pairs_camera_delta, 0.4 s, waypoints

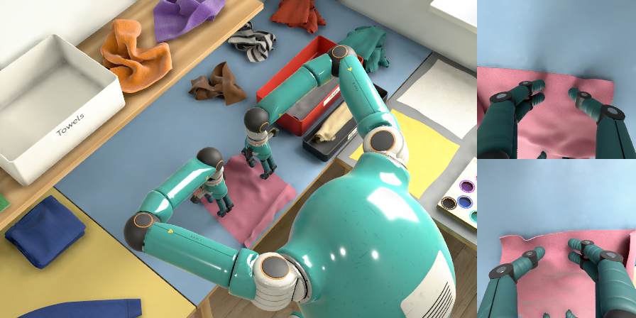R 62 28 1919, 5 59 81, 73 53 -43, 35, tips 0 -27 146, 12 26 147, -12 26 147. L -66 137 1850, 5 57 82, -69 -58 44, 36, tips 0 27 145, 12 -26 146, -12 -26 146. Base. Camera 1614, -4 -57 -82

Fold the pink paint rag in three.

R: position x=+1 y=+3 z=+4 rotation rx=-0.1 ry=+0.0 rz=-0.2 grip=-1 thumb thumb_x=+0 thumb_y=+0 thumb_z=+0 index index_x=+0 index_y=+0 index_z=+0 middle middle_x=+0 middle_y=+0 middle_z=+0 | L: position x=+0 y=+3 z=+4 rotation rx=+0.3 ry=-0.2 rz=-0.2 grip=-1 thumb thumb_x=+0 thumb_y=-1 thumb_z=+0 index index_x=+0 index_y=+0 index_z=+0 middle middle_x=+0 middle_y=+0 middle_z=+0 | base forward=+0 left=+0 turn_left=+0.0
